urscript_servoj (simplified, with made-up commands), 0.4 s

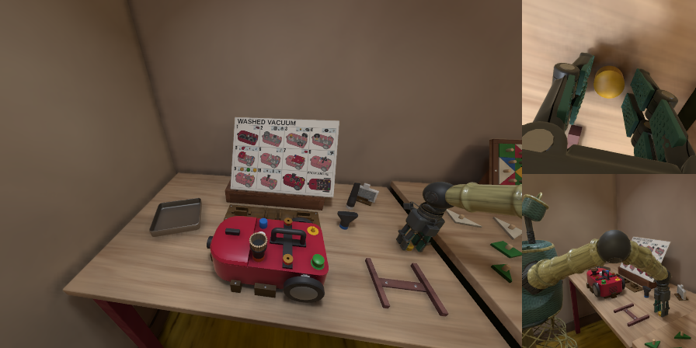R joints 125 44 32 98 -66 -58 23, 766 -359 28, 0 0 -100, 21 -98 0, 44. Torso joints 589. Base. Camera 136 28 625, 81 28 -52, 33 -94 0
servoj([2.1904, 0.7647, 0.5652, 1.7183, -1.1523, -1.0122, 0.3989])
rq_move(155)
set_torso([0.589])
set_base([0.000, 0.000, 0.0000])

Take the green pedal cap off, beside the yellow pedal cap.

servoj([2.2845, 0.7505, 0.5738, 1.8503, -1.1495, -1.0341, 0.5153])
rq_move(143)
set_base([0.000, 0.000, 0.0001])
